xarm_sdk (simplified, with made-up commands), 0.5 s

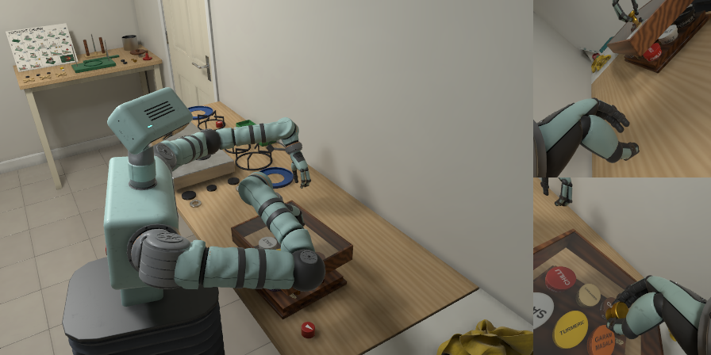R 414 6 153, 0 -2 -100, 100 6 0, 15, tips 13 23 104, 21 50 105, 6 51 105. L 559 359 88, 0 0 -100, -34 94 0, 27, tips 13 -19 105, 20 -59 105, 5 -59 105. Base. Camera 117 -1016 969, 19 84 -51, 97 -25 -4
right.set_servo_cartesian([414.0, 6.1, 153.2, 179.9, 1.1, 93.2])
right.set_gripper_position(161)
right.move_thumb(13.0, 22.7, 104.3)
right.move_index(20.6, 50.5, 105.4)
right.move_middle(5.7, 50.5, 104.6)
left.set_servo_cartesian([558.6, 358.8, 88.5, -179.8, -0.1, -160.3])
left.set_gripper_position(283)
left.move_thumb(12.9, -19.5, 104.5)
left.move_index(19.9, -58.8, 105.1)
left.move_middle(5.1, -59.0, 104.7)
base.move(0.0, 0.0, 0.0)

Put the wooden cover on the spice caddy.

right.set_servo_cartesian([399.2, 2.3, 145.3, 180.7, 1.5, 93.6])
right.set_gripper_position(2)
right.move_thumb(14.3, 31.2, 102.3)
right.move_index(19.2, 44.8, 103.7)
right.move_middle(5.6, 48.8, 103.8)
left.set_servo_cartesian([558.6, 359.0, 88.4, -179.8, -0.1, -160.3])
left.set_gripper_position(285)
left.move_thumb(13.0, -19.2, 104.6)
left.move_index(19.9, -58.9, 105.1)
left.move_middle(5.1, -59.1, 104.7)
base.move(0.0, 0.1, 0.0)
